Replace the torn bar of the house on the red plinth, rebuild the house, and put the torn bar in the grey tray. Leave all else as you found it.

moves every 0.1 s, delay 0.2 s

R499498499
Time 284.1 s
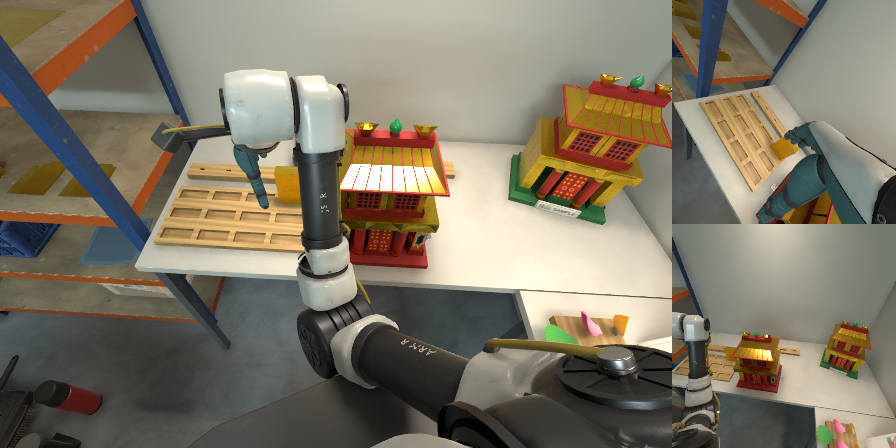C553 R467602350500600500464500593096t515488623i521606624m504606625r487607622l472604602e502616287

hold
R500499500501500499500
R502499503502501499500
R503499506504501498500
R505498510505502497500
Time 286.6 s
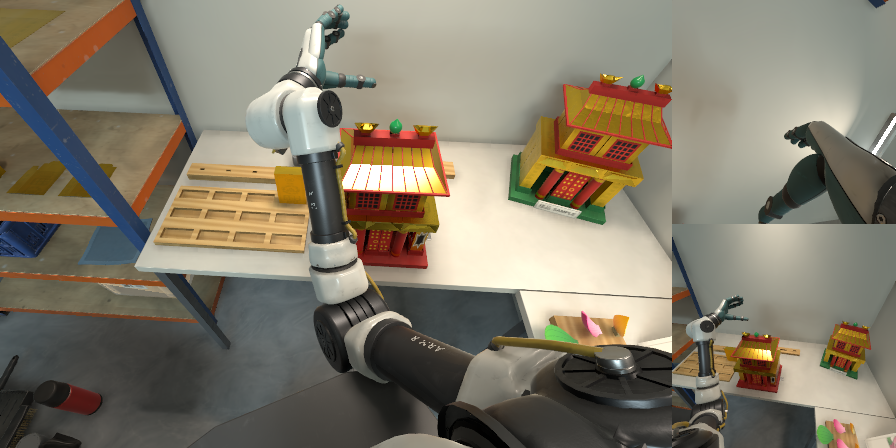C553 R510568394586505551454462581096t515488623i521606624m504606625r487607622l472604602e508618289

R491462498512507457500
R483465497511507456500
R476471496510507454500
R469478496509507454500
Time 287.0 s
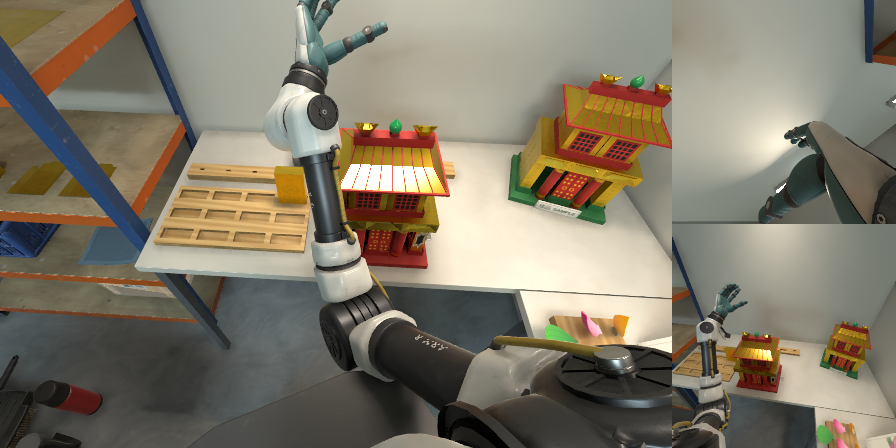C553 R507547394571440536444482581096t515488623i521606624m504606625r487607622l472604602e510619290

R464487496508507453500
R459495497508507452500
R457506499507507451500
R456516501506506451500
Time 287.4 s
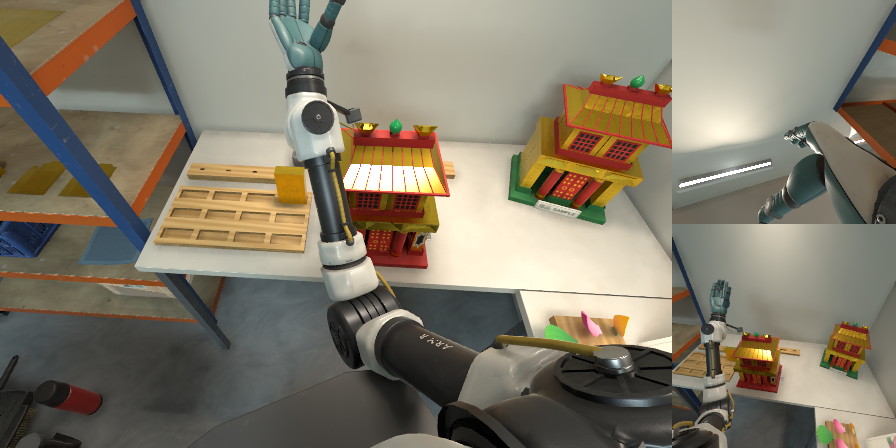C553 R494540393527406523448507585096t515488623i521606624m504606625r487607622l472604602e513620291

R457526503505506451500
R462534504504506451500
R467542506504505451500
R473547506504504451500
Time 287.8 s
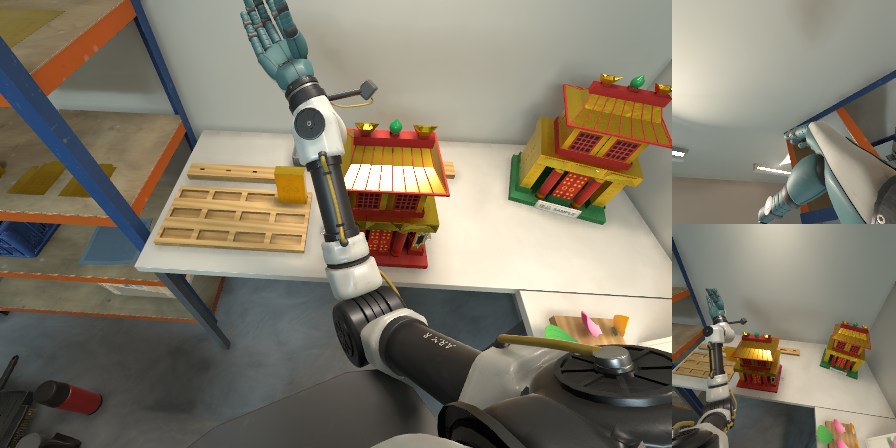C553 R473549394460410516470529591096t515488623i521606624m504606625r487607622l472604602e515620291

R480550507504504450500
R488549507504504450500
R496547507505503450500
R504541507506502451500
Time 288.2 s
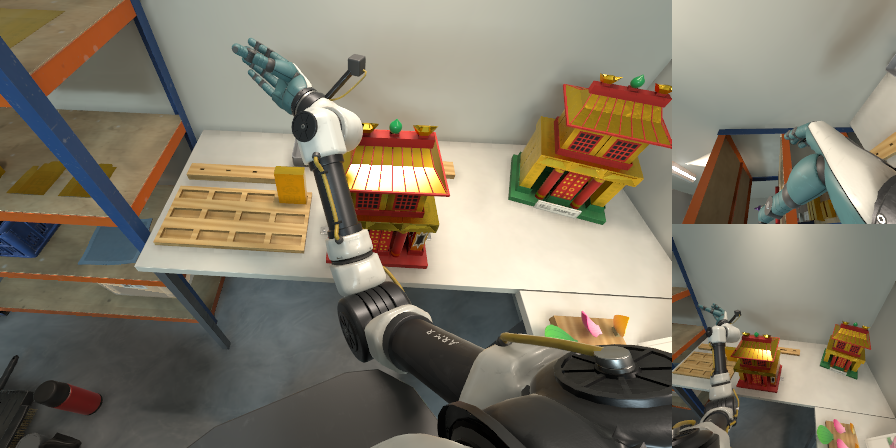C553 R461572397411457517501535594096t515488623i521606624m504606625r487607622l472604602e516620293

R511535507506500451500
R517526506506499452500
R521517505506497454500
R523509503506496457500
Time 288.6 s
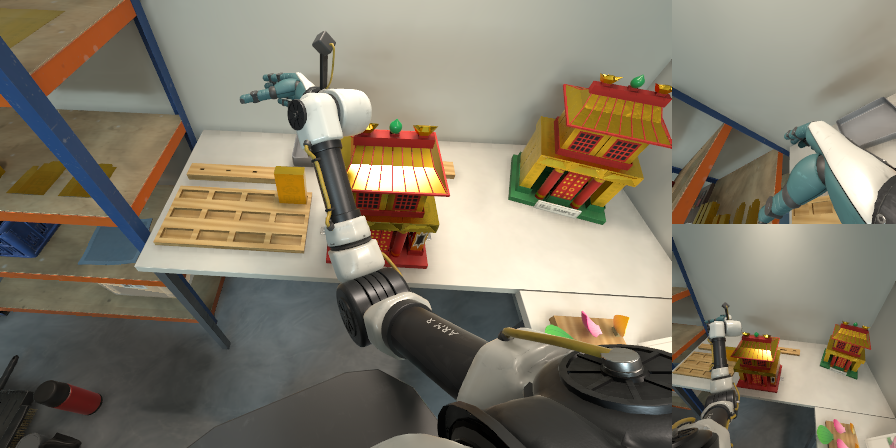C553 R464592401405524518523518596096t515488623i521606624m504606625r487607622l472604602e516616297

R525502501505496462500
R525496500503495465500
R525491498502495467500
R524488497501495470500
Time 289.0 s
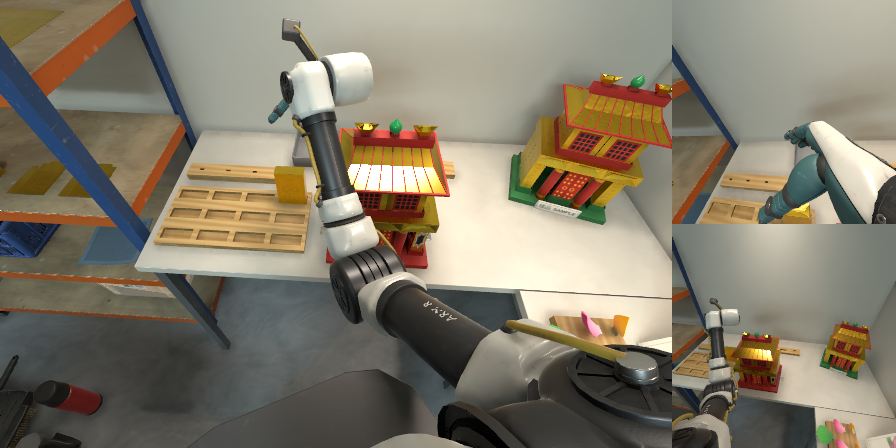C553 R477598403438577517521495598096t515488623i521606624m504606625r487607622l472604602e513608305

R523487495500495473500
R523485494499495475500
R522484493498495477500
R520484492497496479500
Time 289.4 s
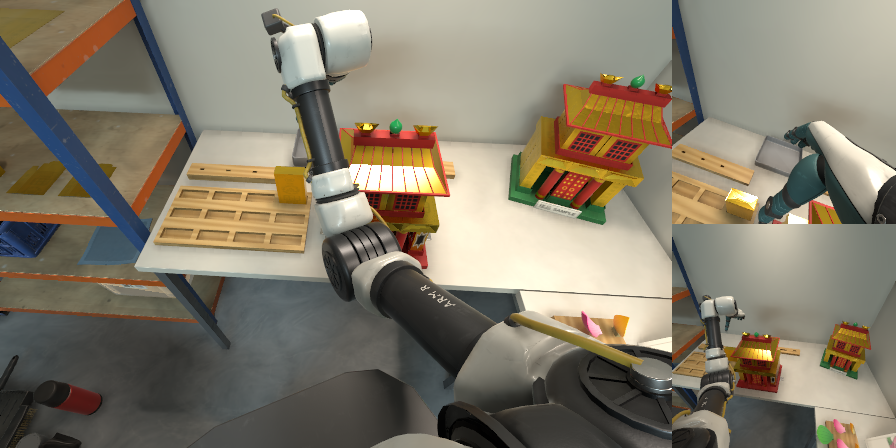C553 R487594401469594514511489599096t515488623i521606624m504606625r487607622l472604602e510602308

R518483491497496482500
R516484491496497484500
R515485491496497486500
R512486491497497488500
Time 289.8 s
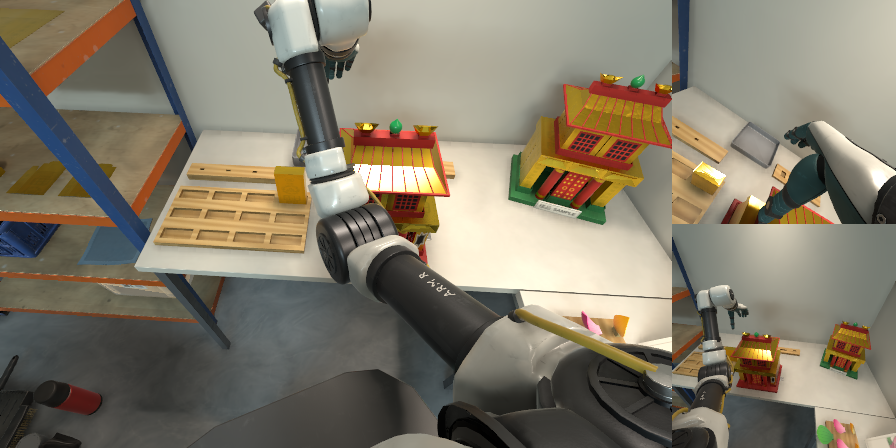C553 R498588398499600508502492600096t515488623i521606624m504606625r487607622l472604602e508595313

R511487491497498489500
R509488492497498491500
R507490493497498493500
R505491494498499494500
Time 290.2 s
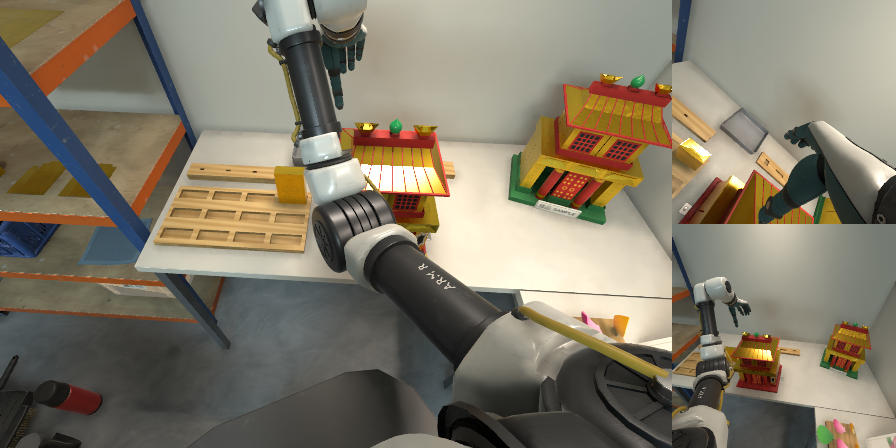C553 R504583394514599503497497600096t515488623i521606624m504606625r487607622l472604602e507591314

R504493495499499496500
R502496496499500498500
R501497498
hold
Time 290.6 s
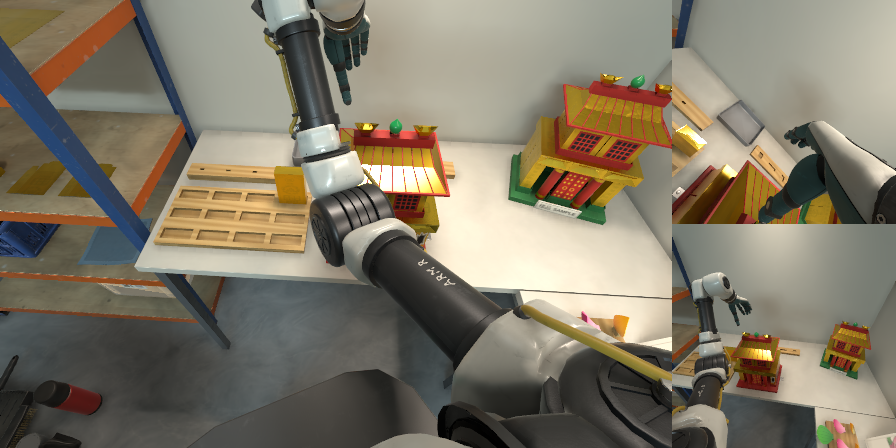C553 R506581393520598501496500600096t515488623i521606624m504606625r487607622l472604602e506589315

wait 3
R499498498
R499497497
R499496497
R499497498
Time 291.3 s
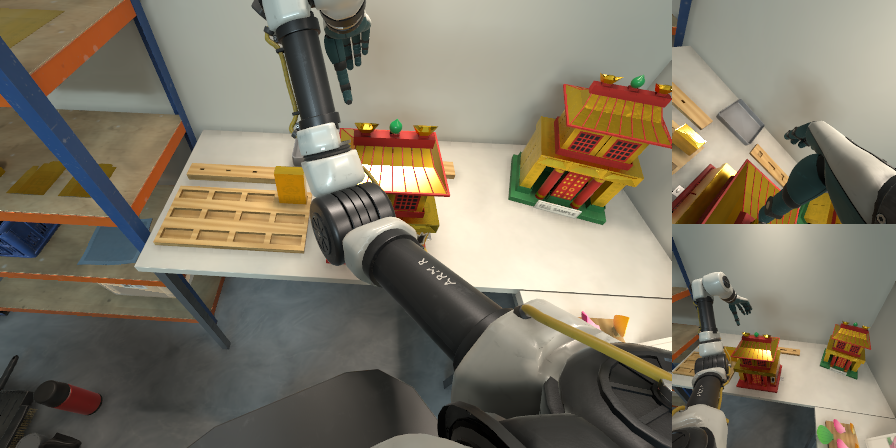C553 R506580393520598501496500600096t515488623i521606624m504606625r487607622l472604602e506589315

hold
hold
B496500497
B485499489
B470499478
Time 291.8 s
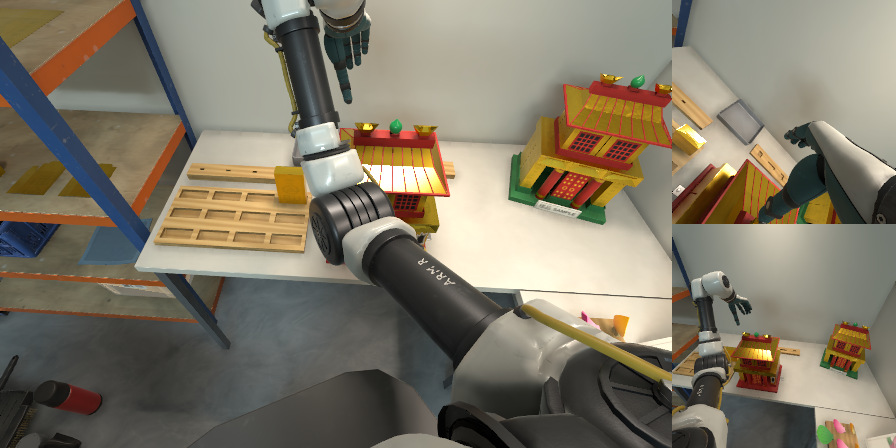C553 R506580392520598501496500600096t515488623i521606624m504606625r487607622l472604602e507589315

B459499470
R503494492501500500500 B459499470
B470499478
R495502504 B487500490
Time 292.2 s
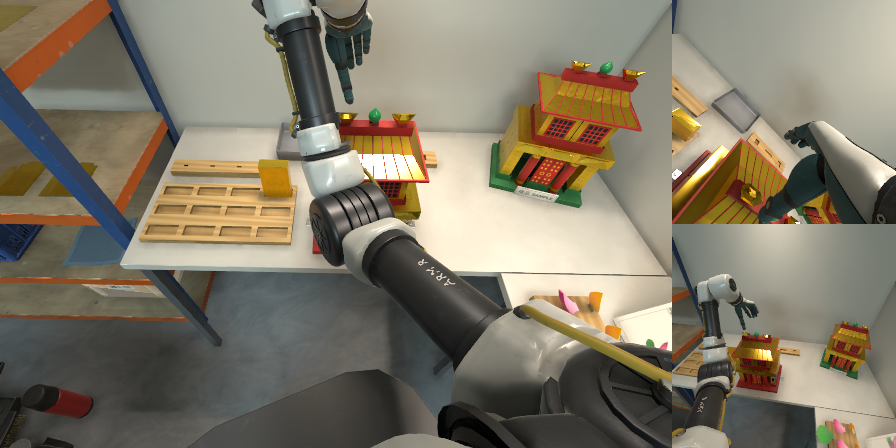C553 R507580391520598501497500600096t515488623i521606624m504606625r487607622l472604602e508589312

hold
hold
hold
hold
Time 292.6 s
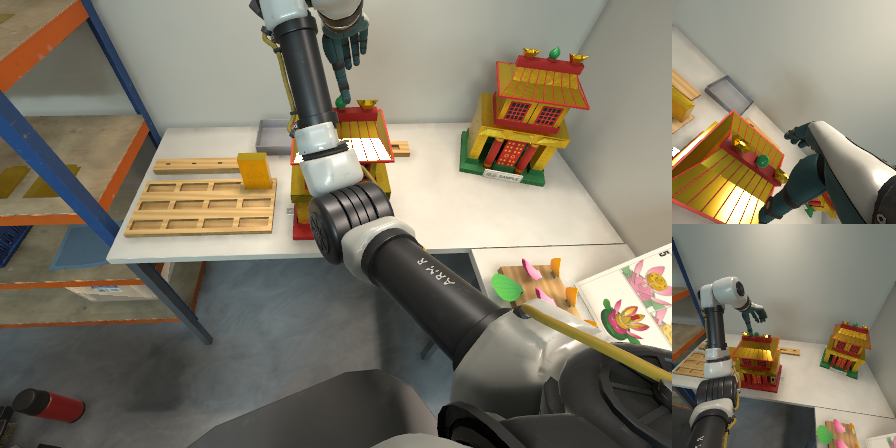C552 R505580394520598501496500600096t515488623i521606624m504606625r487607622l472604602e505589318

hold
hold
hold
hold
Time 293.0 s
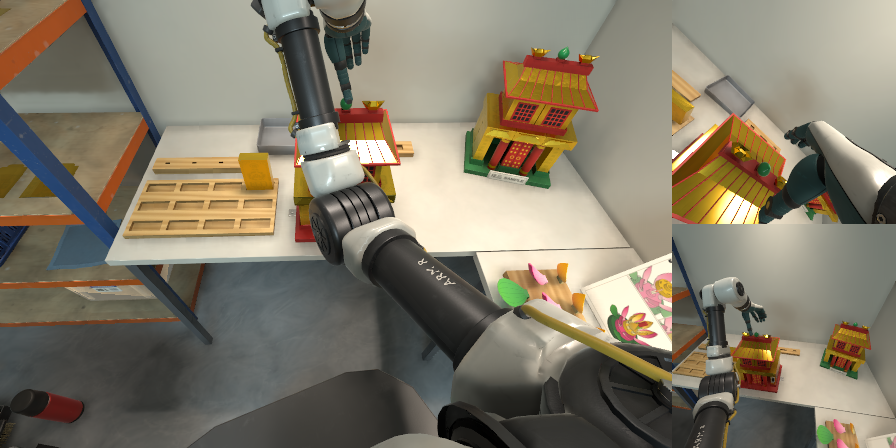C553 R506580392521598501496500600096t515488623i521606624m504606625r487607622l472604602e506589315

hold
hold
hold
Ri501500500r500492501l500499501
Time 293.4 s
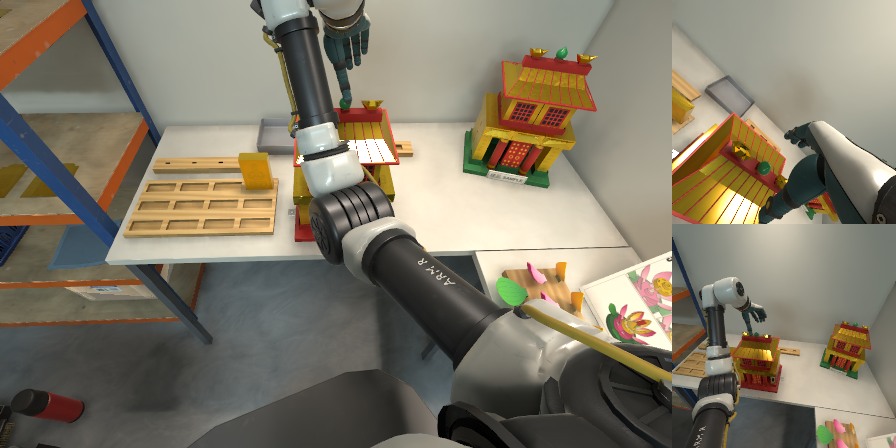C553 R506580393521598500496500600096t515488623i521606624m504606625r487607622l472604602e506589315

Ri502500500m501500500r500462496l502480507
Ri502500500m502500500r502438471l505448498
Rm502500500r502448450l507438471
Rr503476452l505461452
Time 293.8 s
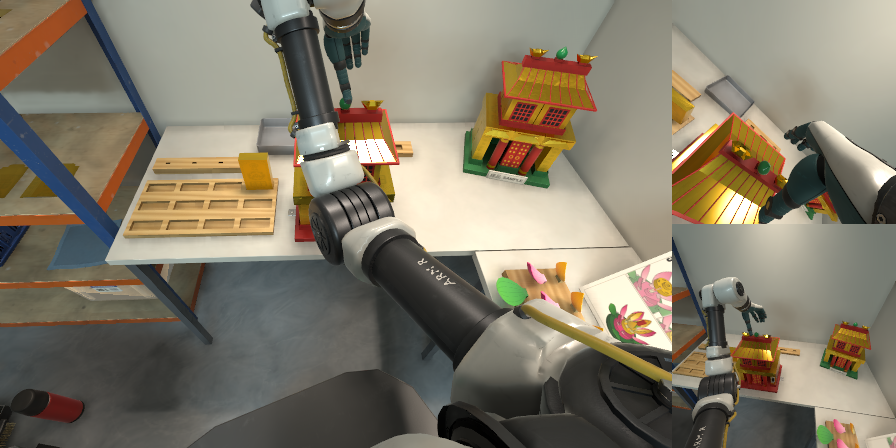C553 R506580393521598501496500600096t515488623i523605624m505606625r487579621l473590608e506589315

Rl501488463
Rl500501484
Rl501499497
R499501498t500511501i500485501m500488500r500500499l501501498
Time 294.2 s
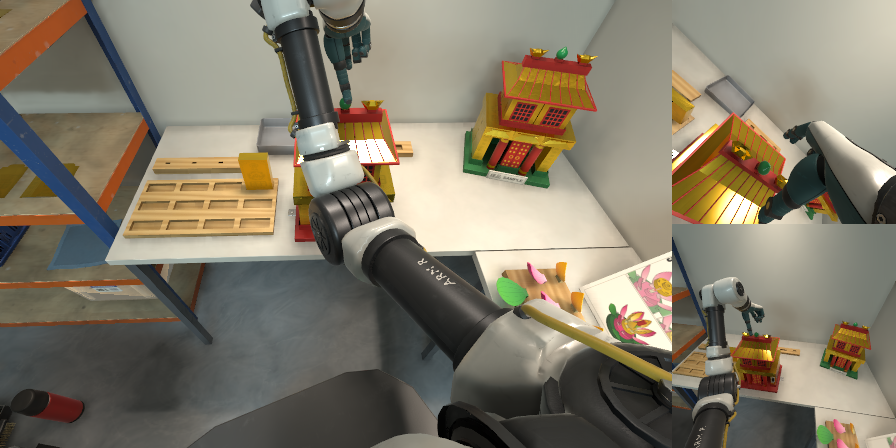C553 R506580393521598501496500600096t515488623i523606624m506606625r490540568l478538564e506589315

R499505499t500512501
R499508499t500513501i501488500m500488500
R500509499t500512500i501489500m500488500
R500509498t500512500i500488500m500488500
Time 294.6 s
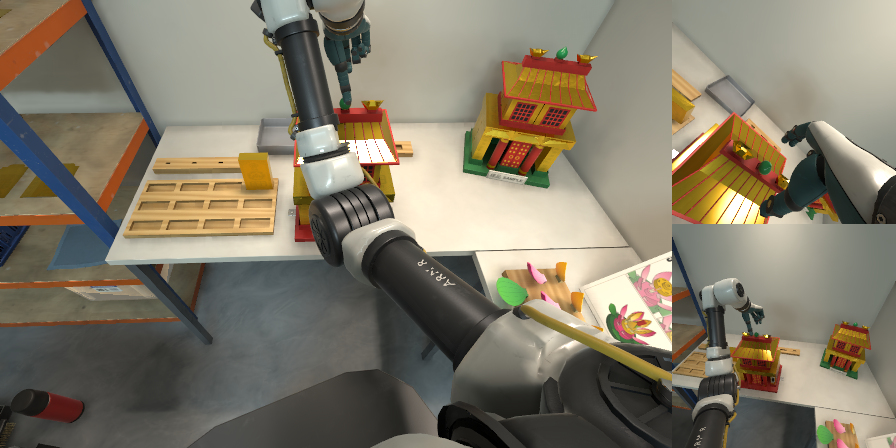C553 R506582393521598501496500600080t515499624i523591625m506595625r490540566l479539560e506590314

R499509499t500511500i500488500m500488500
R499509499t500511500i500489500m500488500
R499509499t500510500i500495500m500489500
R499509499t500508500i500496500m500495500
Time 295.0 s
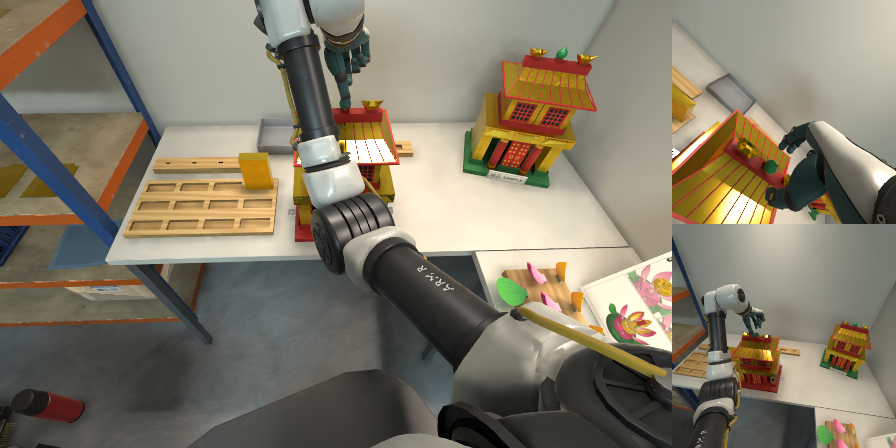C553 R506586393521598501496500600055t515511624i524579626m506582625r490540566l479539560e507593313

R499510498t500503500m500497500
R499510498t500499500
R499509499t500504499i500496499m500496499r500500499l500500499
R500509499t500501500i500499500m500499500r499500500
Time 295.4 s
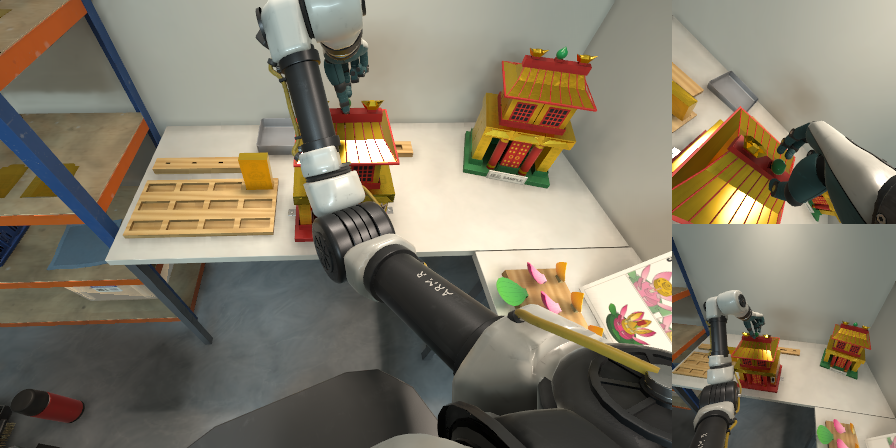C553 R506591393521598501496500600036t515521625i524572626m506573625r490540566l479539560e507596312

R500509498t500501500i500501500
R500509498r500500501
R499508499i500501500
R499506499
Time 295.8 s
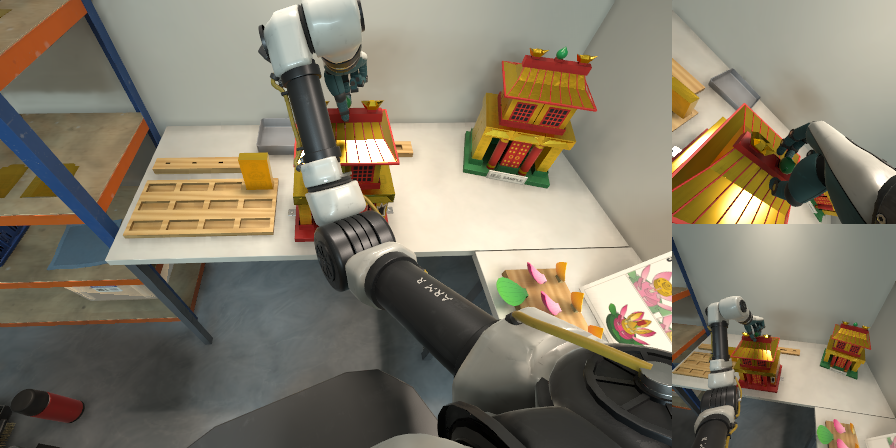C553 R506595393521598501496500600034t515522624i524570625m506571625r490540566l479539559e508599310

Rl500500501
hold
Rt500505500i500495500m500495500
hold
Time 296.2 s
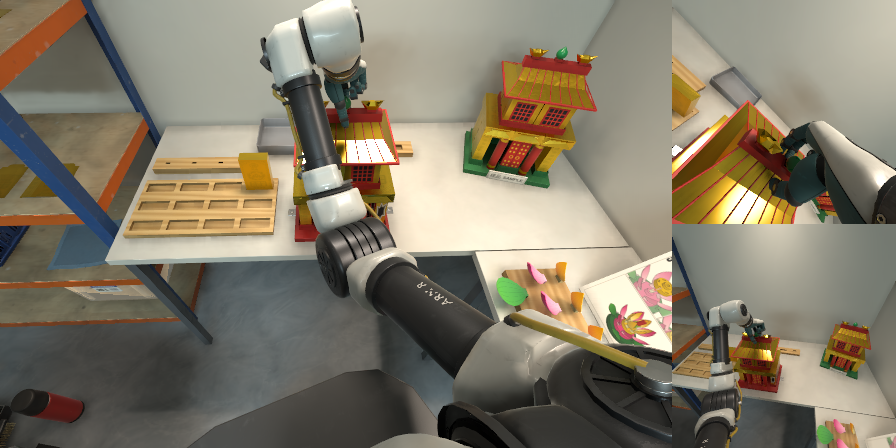C553 R506598393521598501496500600034t515522624i524571625m506571625r490540566l479539559e508600309

Rt500505500i500495500m500495500
Rt500504500i500495500m500495500
Rt500504500i500495500m500495500
Rt500504500i500495500m500494500
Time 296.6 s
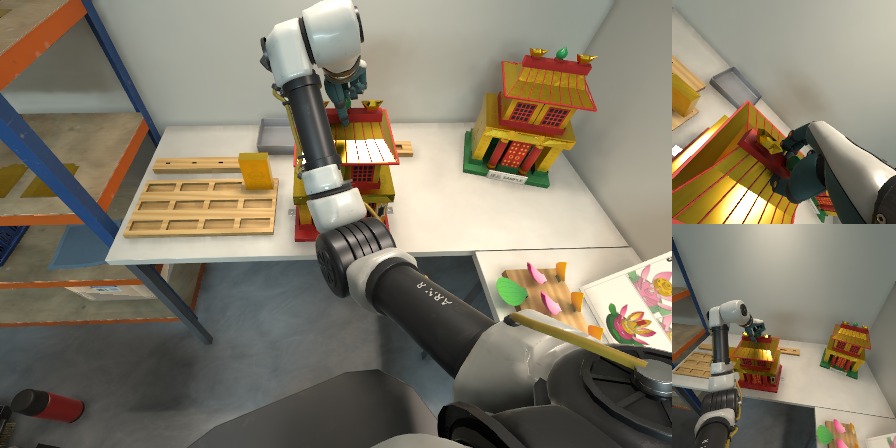C553 R506598393521598501496500600025t515527624i524567625m506566625r490540566l478539560e508600309

Rt499500500i500499500m500499500
Rt500505498i499498499m500498498r500500499l501500499
Rt501510497i499497498m500496497r500500497l501500497
Rm500496498
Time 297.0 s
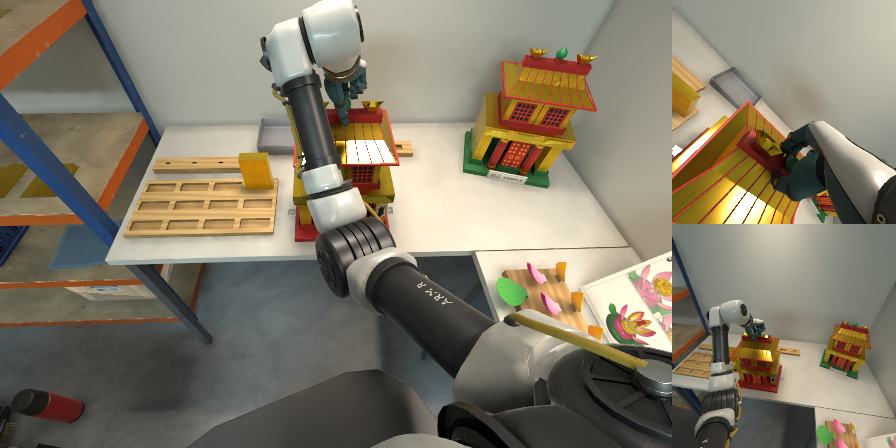C553 R506598393521598501496500600020t515528625i524563626m506563626r490540566l478539560e508600309

Ri500496499r500500497l501500497
R499491498m500496499r500500497
R499484498r500500497l500500498
R499478499i499496499r500500497l500500498
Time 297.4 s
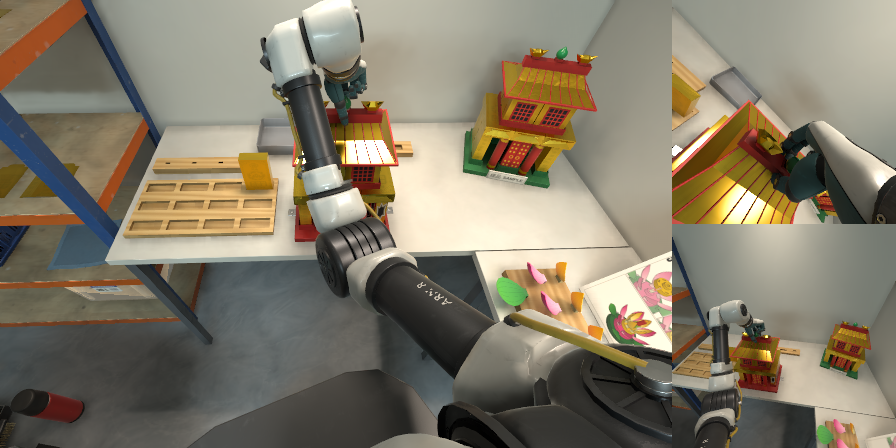C553 R506598393521598501496500600018t515529624i524563625m506563625r490540563l479539556e508600309

R500478499
R500484499r500501497l500501498
hold
hold
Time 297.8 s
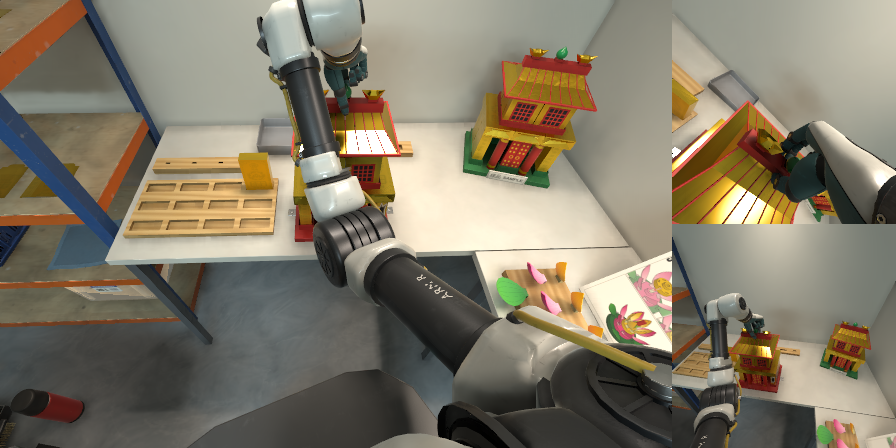C553 R506590393521598501496500600018t515529624i524563625m506563625r490540560l479540554e507595312

R499498498r500501498l500501498
R501497498
R508496500
R518494503r499501499
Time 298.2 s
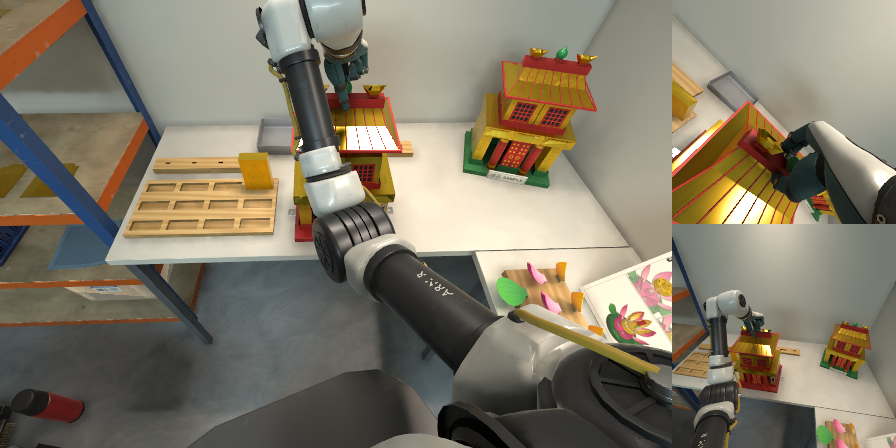C553 R506590393521598501496500600018t515529624i524563625m506563625r490541557l478541552e507595312

R532493506
R544493507
R552495507501499500500
R555498505
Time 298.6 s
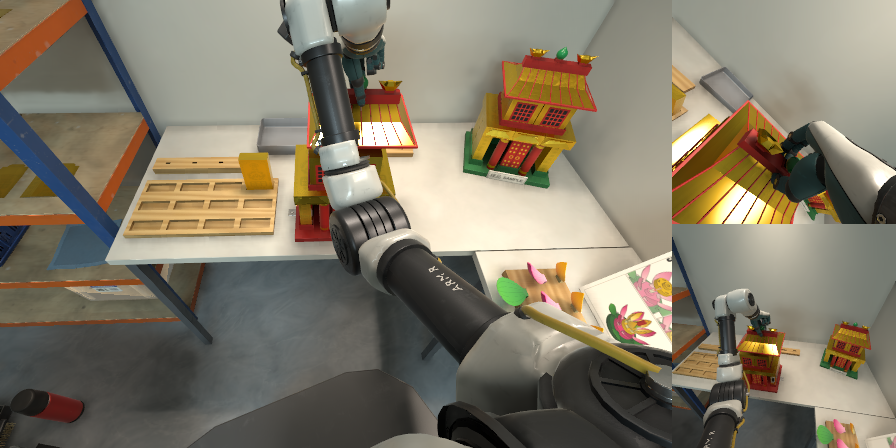C553 R516588395521598501496500600018t515529624i524563625m506563625r490542556l478541551e513595315

R556501503
R556504502
R555506502
R555509500
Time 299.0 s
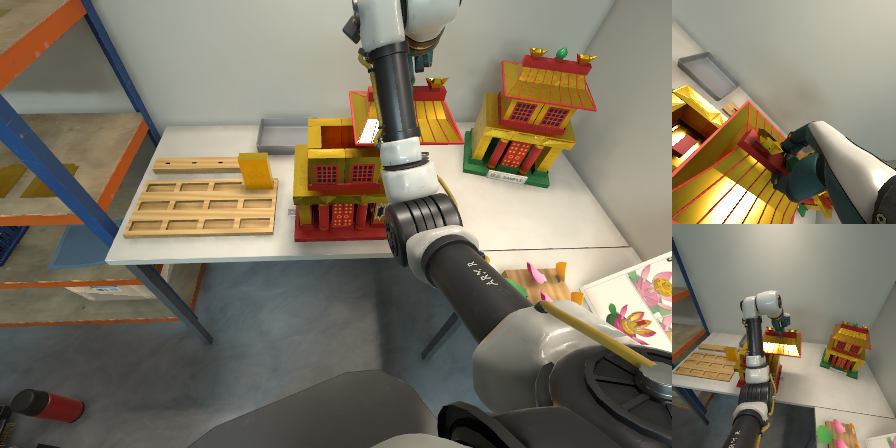C553 R539589397521598502495499600018t515529624i524563625m506563625r490542556l478541551e532597318

R554511499
R554514498501500499500
R553516496
R552518495
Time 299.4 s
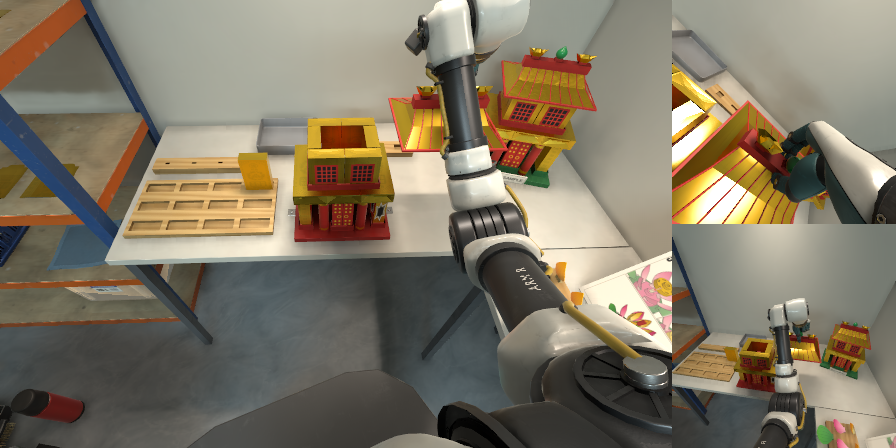C553 R562594398521598501495499600018t515529624i524563625m506563625r490542556l478541551e556599316

R550520494
R550522493
R549524493501500500500
R548525492
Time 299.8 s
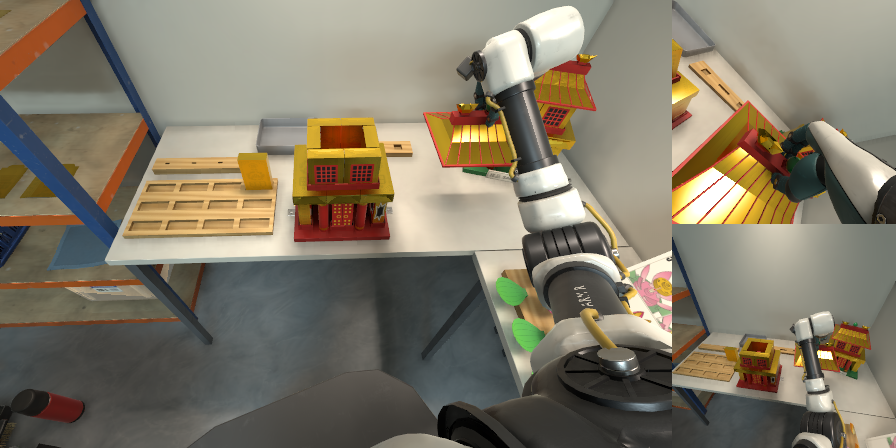C553 R584603396522598502495499600018t515529624i524563625m506563625r490542556l478541551e581598306

R547527491
R546529490
R544531490501499500500
R543533489
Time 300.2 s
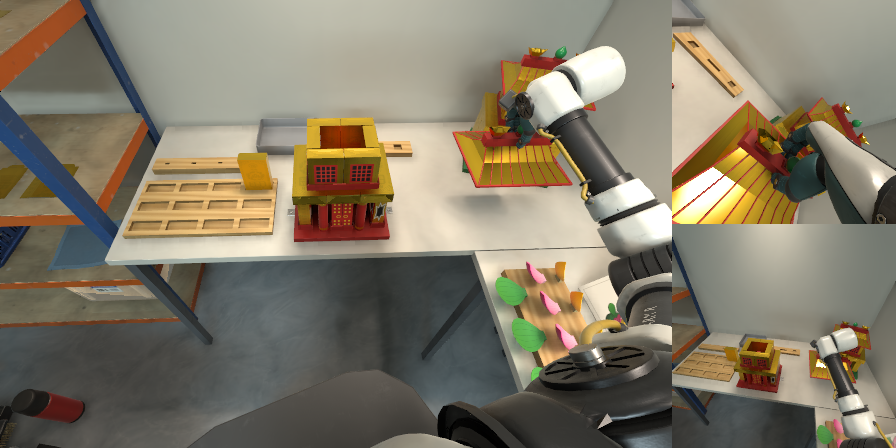C553 R604615393522598502495499600018t515529624i524563625m506563625r490542556l478541551e601589292

R542534489
R540535488
R538538488
R535540487
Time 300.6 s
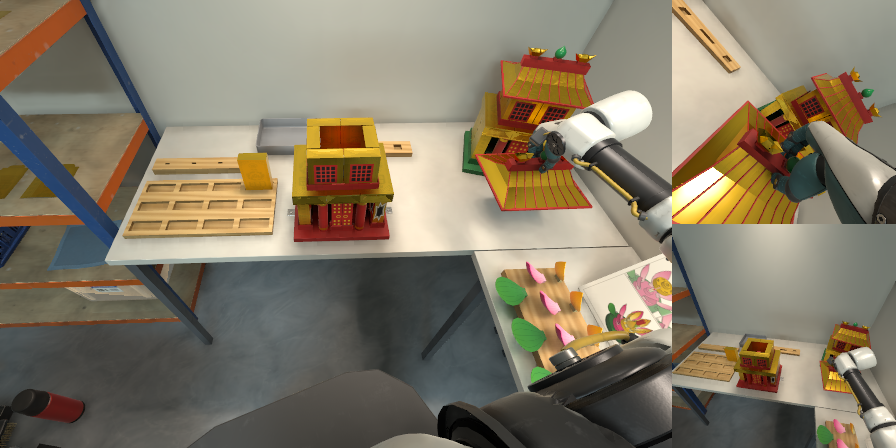C553 R625632389521598503494498600018t515529624i524563625m506563625r490542556l478541551e611579282

R529542488
R524540489
R514534493
R505526496
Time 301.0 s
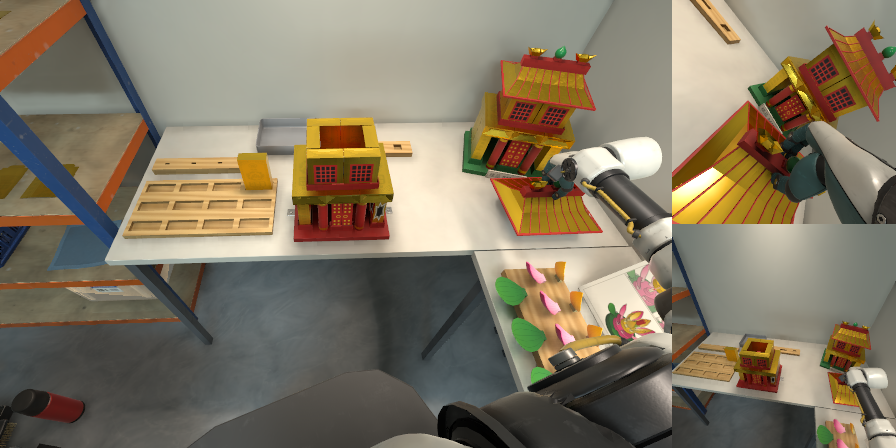C553 R637648385521598503494498600018t515529624i524563625m506563625r490542556l478541551e608585282

R499517498
R498510498
hold
R499499498t500506499i500497500r500501500
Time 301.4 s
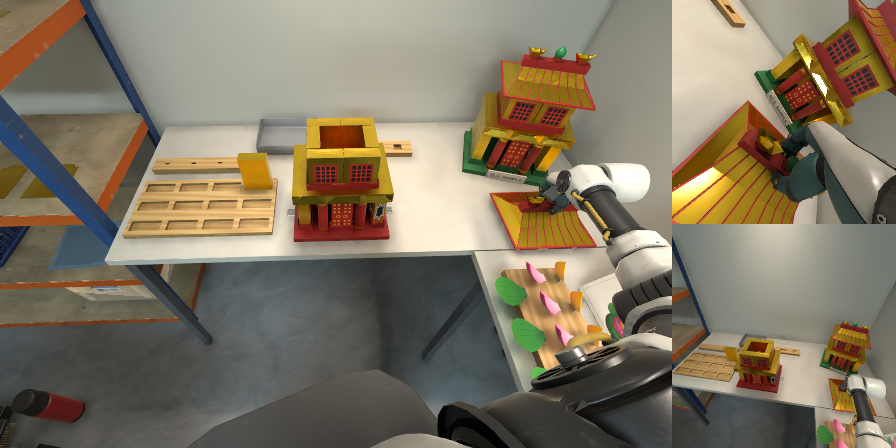C553 R640659384521598503494498600018t515529624i524563625m506563625r490542556l478541551e602594285

Rt500502500i500499500m500499500
Rt500499500i500501500m500501500r500499500
Rt500497500i500503500m500503500r500499500
Rt500495500i500505500m500505500
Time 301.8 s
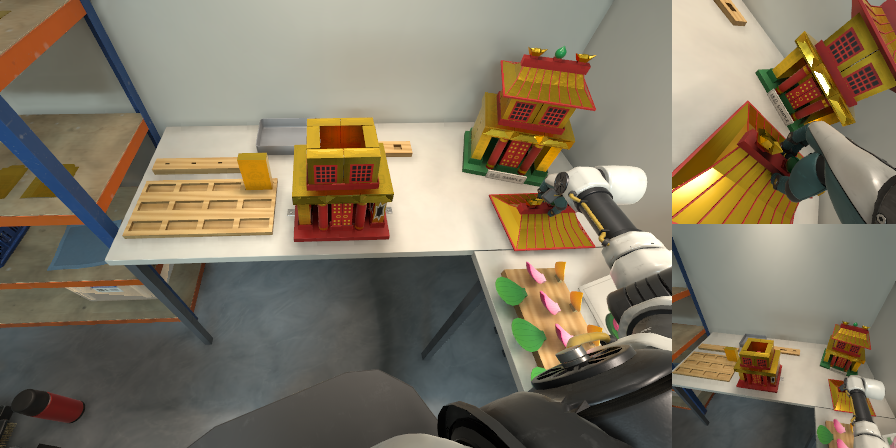C553 R640659384521598503494498600019t515529624i524563626m506563626r490543556l478541551e602595285

Rt500493500i500507500m500508500r500500503l500500503
Rt500496500r500499504l500499503
Rm500503500r500499507l501498506
hold
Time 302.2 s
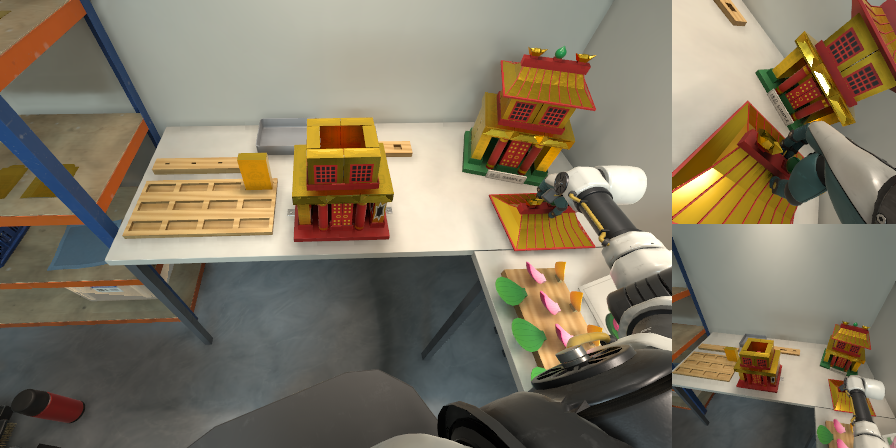C553 R640659384521598503494498600032t515523624i524569626m506570626r490541558l478541553e602595285

Rr500500504l500500503
Rr500500502l500500502
Rr500500502
hold
Rl501500501
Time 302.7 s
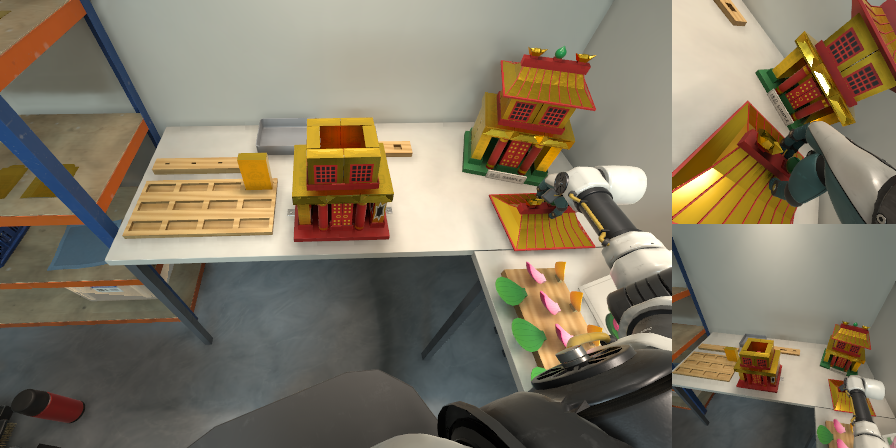C553 R640659384521598503494498600034t515522624i524571626m506571626r490540565l478539559e602595285

hold
R499497498
R499491498
R499484499
R499473499
R499467498
R499467498
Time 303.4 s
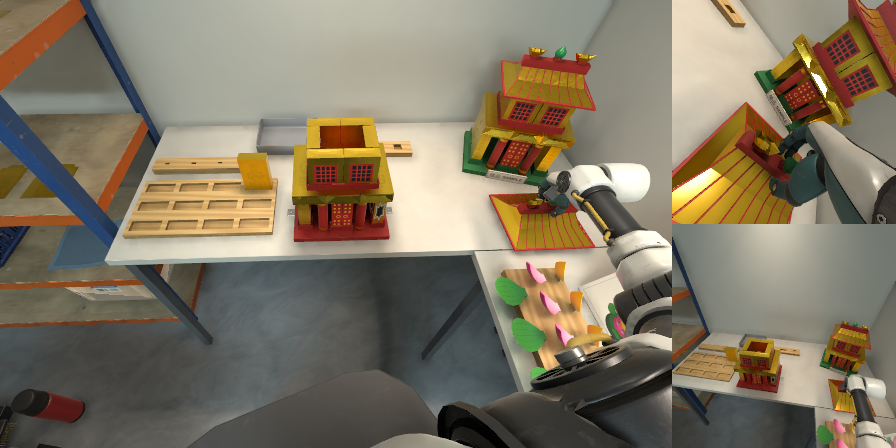C553 R640657384521598503494498600034t515522624i524571626m506571626r490540566l479539560e603593284

R498474498
R498484498
hold
hold
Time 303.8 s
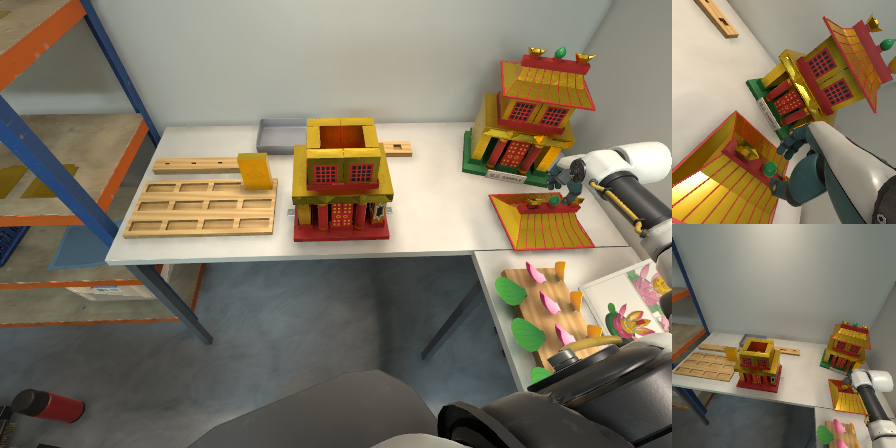C553 R640645384522598504494498600034t515522624i524571626m506571626r490540566l479539560e610583282

hold
Rt500499500i500502500m500499499
Rt500492502i499510502m499491495
Rt500480502i497520502m498480479
Rt500473499i495527499m499475461
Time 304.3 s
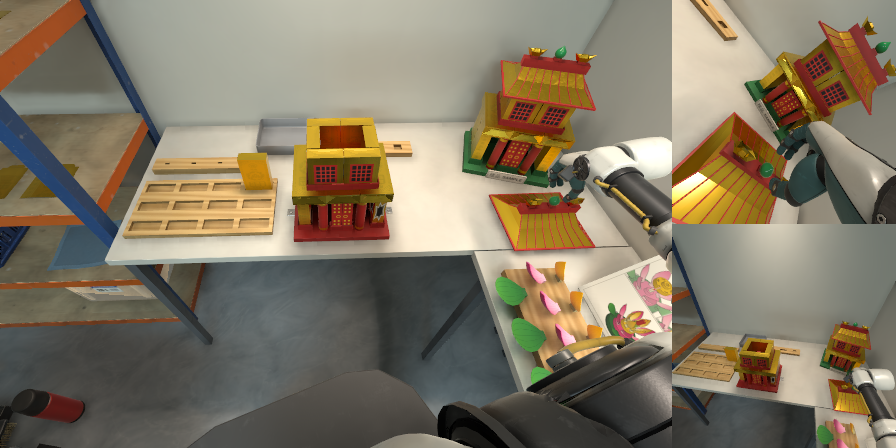C553 R640644384521598503494498600035t515521624i524572626m506570625r490540566l479539560e610582281

Rt500475496i495523496m501483462
Rt500485497i494514496m501494477
Rm501498491
Rm500500494
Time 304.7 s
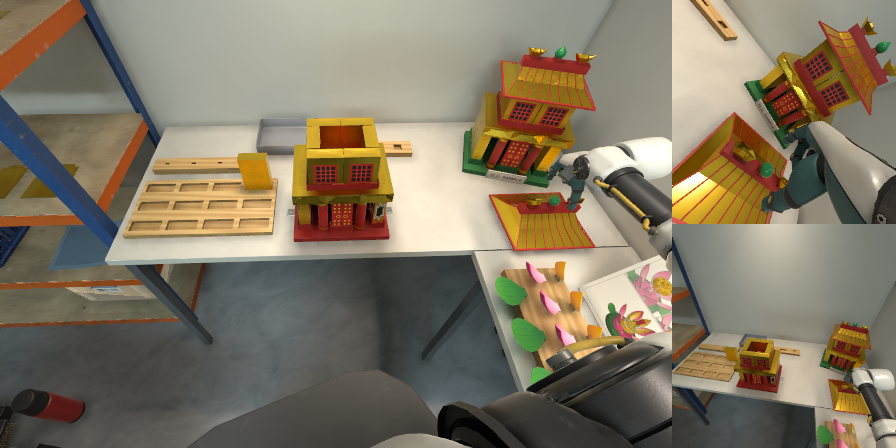C553 R640644384521598503494498600062t515495625i519600626m505544587r490540566l479539560e610582281

hold
Rm500501497
hold
hold
